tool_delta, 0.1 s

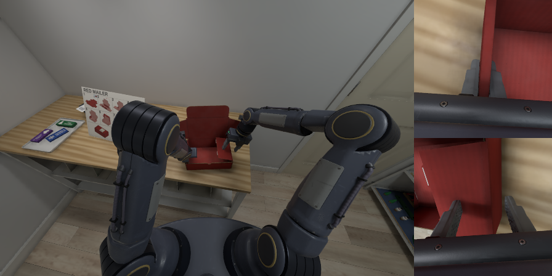R 120 578 436, -32 95 -2, 95 32 4, 59. L -108 645 440, -2 87 49, 100 0 4, 9. Base. Head 0 49. Camera 668, 0 75 66, 100 0 0

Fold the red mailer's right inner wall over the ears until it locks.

R500496511498500500490 L498500503500501500495 B500500500
